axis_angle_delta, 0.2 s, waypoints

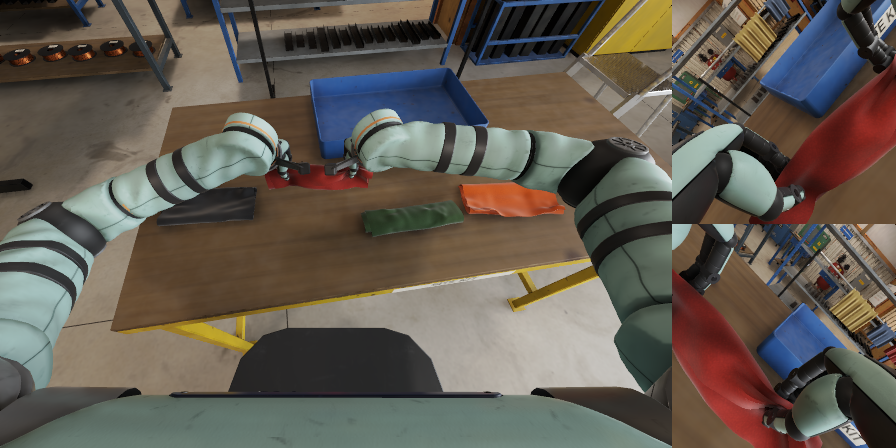R 504 -33 123, 4 4 -100, 99 15 5, 2, tips 13 30 105, 19 44 106, 3 46 104. L 497 112 122, 4 -3 -100, -100 0 -4, 3, tips 13 -30 103, 18 -46 104, 3 -45 104. Base. Head 0 55. Camera 99 1 559, 52 0 -86, 0 -100 0

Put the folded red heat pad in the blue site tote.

right position: 2.0 -1.5 0.9; rotation: 0.00 -0.20 -0.98 2.3; gripper: 0.0; thumb: 0.1 1.9 -0.7; index: -0.2 -1.2 -0.5; middle: 0.0 -0.3 -0.1
left position: 2.5 -1.5 0.9; rotation: -0.03 -0.25 -0.97 1.7; gripper: 0.0; thumb: 0.1 -1.3 -0.5; index: -0.1 0.9 -0.4; middle: 0.1 0.3 -0.1
base: 0.0 0.0 0.0
